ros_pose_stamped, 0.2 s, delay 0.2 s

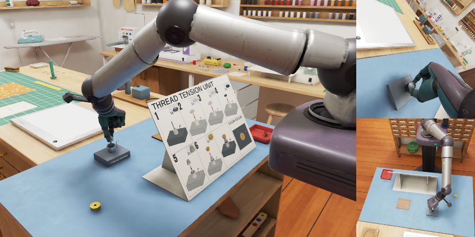R 723 120 92, 0 0 -100, 56 -83 0, 6, tips 15 31 124, 15 60 126, 7 44 65, -10 42 58, -22 41 52. Base. Camera -51 661 546, 60 -70 -39, -76 -65 -1
pose: {position: {x: 0.7230, y: 0.1202, z: 0.0923}, orientation: {x: 0.956, y: 0.293, z: 0.001, w: 0.001}}
gripper: {position: 0.0057}
thumb: {thumb_x: 0.0154, thumb_y: 0.0315, thumb_z: 0.1241}
index: {index_x: 0.0155, index_y: 0.0601, index_z: 0.1256}
middle: {middle_x: 0.0067, middle_y: 0.0442, middle_z: 0.0648}
ring: {ring_x: -0.0098, ring_y: 0.0418, ring_z: 0.0576}
little: {little_x: -0.0218, little_y: 0.0412, little_z: 0.0521}
base: {forward: 0.0000, left: 0.0000, turn_left: 0.000}

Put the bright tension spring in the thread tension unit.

pose: {position: {x: 0.7227, y: 0.1200, z: 0.0758}, orientation: {x: 0.956, y: 0.293, z: 0.001, w: 0.002}}
gripper: {position: 0.0000}
thumb: {thumb_x: 0.0154, thumb_y: 0.0335, thumb_z: 0.1242}
index: {index_x: 0.0155, index_y: 0.0581, index_z: 0.1257}
middle: {middle_x: 0.0065, middle_y: 0.0441, middle_z: 0.0654}
ring: {ring_x: -0.0099, ring_y: 0.0412, ring_z: 0.0578}
little: {little_x: -0.0215, little_y: 0.0413, little_z: 0.0520}
base: {forward: 0.0001, left: 0.0002, turn_left: 0.000}
